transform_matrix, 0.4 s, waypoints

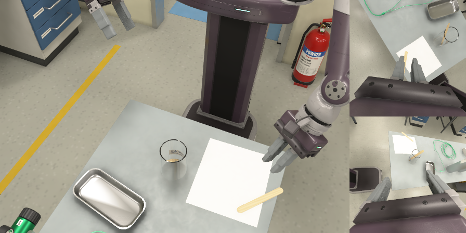R 392 -197 322, 30 64 -71, 92 2 40, 94. L 563 281 218, 36 -30 -88, -65 -76 0, 21. Camera 1015 242 893, -56 -26 -79, -40 91 -1
right matrix: -0.266 0.917 0.298 0.392 0.772 0.017 0.635 -0.197 0.577 0.399 -0.712 0.322; gripper: 0.094
left matrix: 0.673 -0.649 0.356 0.563 -0.573 -0.761 -0.305 0.281 0.468 0.001 -0.884 0.218; gripper: 0.021

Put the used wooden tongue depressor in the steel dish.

right matrix: -0.266 0.916 0.299 0.392 0.772 0.017 0.635 -0.197 0.577 0.400 -0.712 0.220
left matrix: 0.673 -0.648 0.356 0.562 -0.572 -0.762 -0.304 0.281 0.468 0.001 -0.884 0.115
